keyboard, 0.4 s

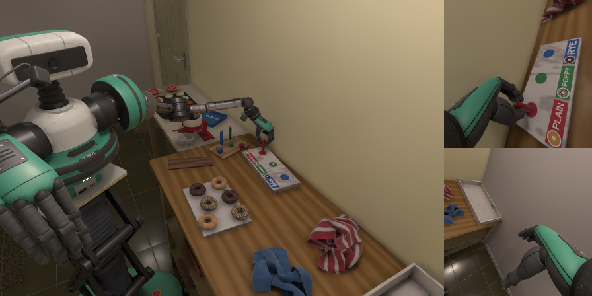R -231 304 267, 0 100 0, 85 0 -53, 96, tips 15 -12 123, 21 106 124, 4 106 125, -13 107 122, -28 104 102. L 212 750 1189, 0 100 2, -94 -1 34, 12, tips 14 -32 124, 23 -60 125, 6 -59 125, -10 -41 56, -22 -41 51. Base. Camera 841, 0 55 83, 100 0 0

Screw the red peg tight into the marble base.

L> r1 q41 l1 z3 thumb 0 1 0 index 0 -1 0 middle 0 -1 0
